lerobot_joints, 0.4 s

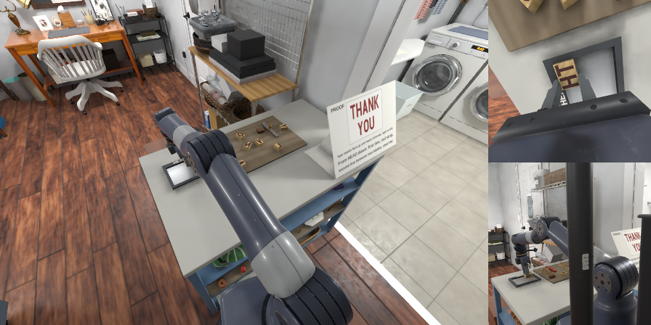R joints -24 74 26 -8 80 96, 680 251 36, 5 -12 -99, -94 -34 -1, 35. Torso joints 502. Base. Head -12 47. Camera 20 138 688, 67 -14 -73, -21 -98 0
{"j1.pos": -24.5, "j2.pos": 74.0, "j3.pos": 26.2, "j4.pos": -7.6, "j5.pos": 80.1, "j6.pos": 95.7, "grip.pos": 32, "t1.pos": 502.3, "forward.pos": 0.0, "left.pos": 0.0, "turn_left.pos": 0.0, "pan.pos": -11.9, "tilt.pos": 47.0}

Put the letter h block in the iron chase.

{"j1.pos": -24.4, "j2.pos": 74.1, "j3.pos": 26.1, "j4.pos": -7.6, "j5.pos": 80.1, "j6.pos": 95.6, "grip.pos": 45, "t1.pos": 502.2, "forward.pos": 0.0, "left.pos": -0.1, "turn_left.pos": 0.0, "pan.pos": -11.8, "tilt.pos": 47.0}
